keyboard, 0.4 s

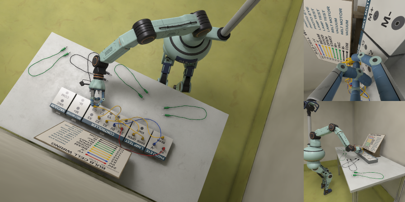R -172 1426 416, -10 30 -95, 52 83 21, 17, tips 0 28 100, 10 -5 141, -5 9 143. Base. Camera 1531, 11 95 30, 99 -11 0

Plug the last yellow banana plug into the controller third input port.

> d2 f1 w4 x15 thumb 0 1 2
